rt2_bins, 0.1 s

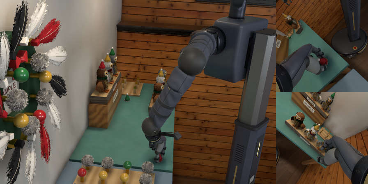R 440 -219 207, 0 0 -100, 71 71 0, 14, tips 14 26 125, 15 68 125, 6 43 74, -10 41 66, -21 39 59. L 81 455 6, 0 0 -100, -39 92 0, 24, tips 15 -25 124, 24 -63 126, 6 -65 125, -10 -40 64, -21 -39 58. Base. Camera -635 1416 775, 62 -69 -37, -73 -68 5

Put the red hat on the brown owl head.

0 128 128 128 128 128 128 217 128 128 128 128 128 128 128 128 128 128 128 128 128 128 128 130 127 132 128 128 128 234 128 128 128 128 128 128 128 128 128 128 128 127 128 128 127 128 128 128
